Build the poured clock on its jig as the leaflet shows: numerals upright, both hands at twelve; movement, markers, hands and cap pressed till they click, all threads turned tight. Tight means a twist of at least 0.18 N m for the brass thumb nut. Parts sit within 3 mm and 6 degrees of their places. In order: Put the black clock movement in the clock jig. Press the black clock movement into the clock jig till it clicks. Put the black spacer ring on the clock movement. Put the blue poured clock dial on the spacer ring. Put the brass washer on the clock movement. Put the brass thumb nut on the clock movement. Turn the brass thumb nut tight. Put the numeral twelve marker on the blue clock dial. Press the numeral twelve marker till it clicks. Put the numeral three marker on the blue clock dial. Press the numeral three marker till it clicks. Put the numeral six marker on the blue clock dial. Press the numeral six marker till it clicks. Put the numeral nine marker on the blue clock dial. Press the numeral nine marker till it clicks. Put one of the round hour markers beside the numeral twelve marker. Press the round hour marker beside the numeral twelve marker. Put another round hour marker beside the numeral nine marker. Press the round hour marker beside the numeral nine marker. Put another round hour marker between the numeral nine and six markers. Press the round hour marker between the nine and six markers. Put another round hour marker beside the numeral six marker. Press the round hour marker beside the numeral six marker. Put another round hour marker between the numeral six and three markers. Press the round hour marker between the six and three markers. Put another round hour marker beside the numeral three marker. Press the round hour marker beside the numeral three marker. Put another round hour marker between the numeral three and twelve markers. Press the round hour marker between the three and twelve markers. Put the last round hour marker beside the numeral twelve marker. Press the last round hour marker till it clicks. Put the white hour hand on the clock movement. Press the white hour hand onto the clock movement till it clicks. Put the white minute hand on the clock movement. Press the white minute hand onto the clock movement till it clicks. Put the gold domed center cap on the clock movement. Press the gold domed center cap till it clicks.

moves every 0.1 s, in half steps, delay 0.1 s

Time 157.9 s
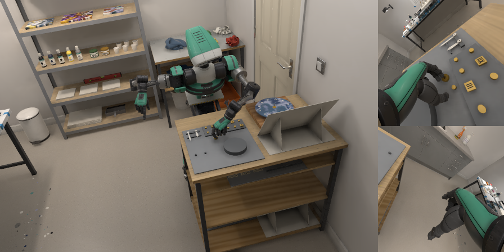C536 R400770661500600500486500401070t515488623i516602625m506544574r490540566l478539560e371764752 L514804632500600500596500528042t515480624i524421626m506426626r490460566l479461559e576774708

L492454503500482500500i500504499
L492470503500472500500
L492488503500464500500i500501500e524492509
L492496503500460500500
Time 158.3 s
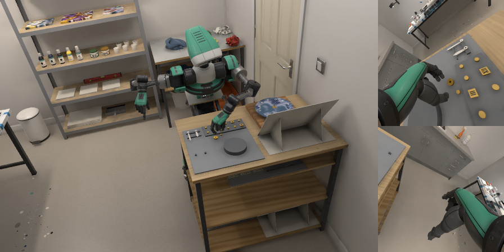C536 R399769661500600500486500401070t515488623i516602625m506544574r490540566l478539560e371764752 L512795633500600500592500539039t515480624i524425625m506426626r490460566l479461559e577771708

L492498503500460500500
L490500502500462500500
L489500504498462499500
L489502504498460499500
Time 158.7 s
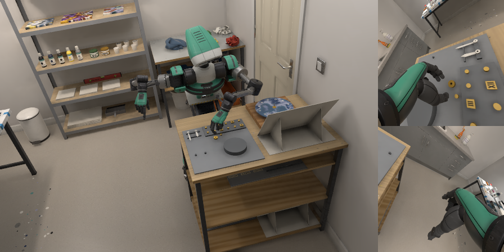C536 R400770661500600500486500401070t515488623i516602625m506544574r490540566l478539560e371763752 L510795633500600500577500564039t515480624i524426625m506426626r490460566l479461559e581770709

L492504503500460500500
L492508503500462500500
L492512503500464500500
L492524503500478500500
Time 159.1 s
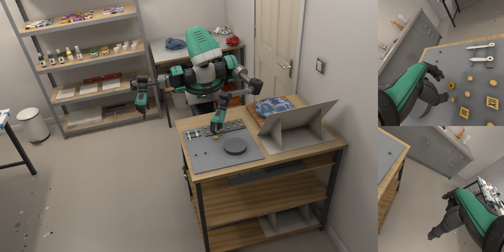C536 R400770661500600500486500401070t515488623i516602625m506544574r490540566l478539560e371763752 L508796634500600500554500584039t515480624i524426625m506426626r490460566l479461559e582769710

L495534502500492500500
L497528501
L500512500
L499502502
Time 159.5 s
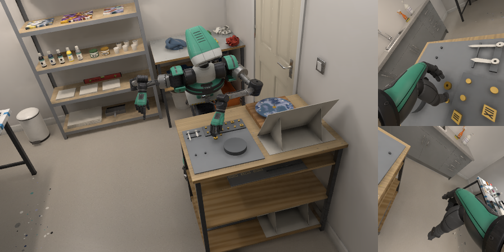C536 R400770661500600500486500401070t515488623i516602625m506544574r490540566l478539560e371763752 L507801634500600500548500588039t515480624i524426625m506426626r490460566l479461559e582771710

hold
hold
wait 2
L500502500
L499506497
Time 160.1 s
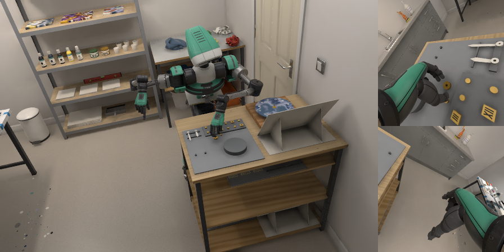C536 R400770661500600500486500401070t515488623i516602625m506544574r490540566l478539560e371763752 L507802634500600500548500588039t515480624i524426625m506426626r490460566l479461559e582772710

L497510496e499496497
L497510496
L499510497
L499510497
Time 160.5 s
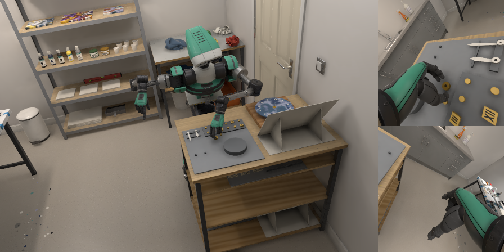C536 R399770661500600500486500401070t515488623i516602625m506544574r490540566l478539560e371764752 L507804634500600500548500588039t515480624i524426625m506426626r490460566l479461559e582771710

L499510497
L499510497
L499510497
L499510497
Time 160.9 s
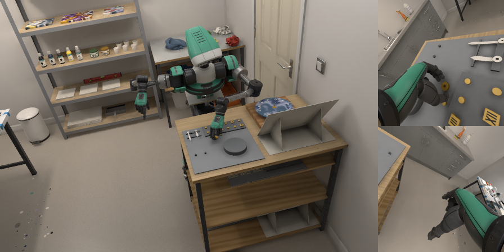C536 R400770661500600500486500401070t515488623i516602625m506544574r490540566l478539560e371764752 L506806633500600500548500588039t515480624i524426625m506426626r490460566l479461559e582772710

L498510499
L498508499
L500508500
L500508500
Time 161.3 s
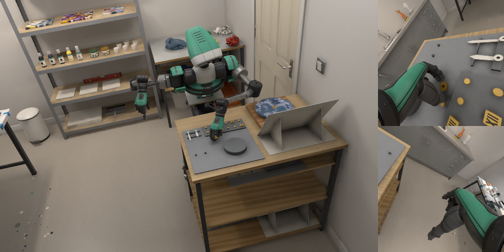C536 R400770661500600500486500401070t515488623i516602625m506544574r490540566l478539560e371764752 L506808633500600500548500588039t515480624i524426625m506426626r490460566l479461559e581773710

L500500500
hold
hold
hold
Lm500499500
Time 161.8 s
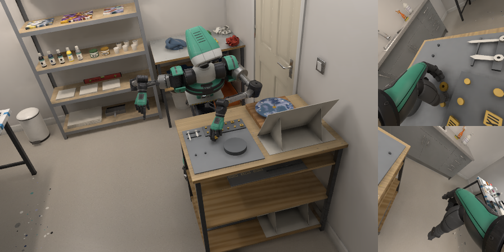C536 R400770661500600500486500401070t515488623i516602625m506544574r490540566l478539560e371764752 L506808633500600500548500588039t515480624i524426625m506426625r490460566l479461559e581774710

hold
Lt500499500i500501500m500501500
Lt500494500i500507500m500507500
Lt500488500i500512500m500512500
Lt500489500i500512500m500512500
L501500503t501498499i500501499m500501499
Lt501494498i499502499m500502498r500500498l500500499
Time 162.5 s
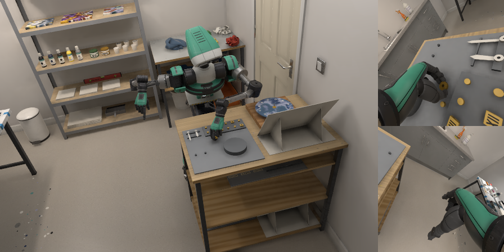C536 R400770661500600500486500401070t515488623i516602625m506544574r490540566l478539560e371764752 L506808633500600500548500588021t515472625i524436626m506435626r490460566l479461559e581774710

Lt501491497i499503499m500504498r500500497l500500497
L500498500t501493498i500503499m500504499
Lt500495499i500504499r500500497l501500497
Lr500500497
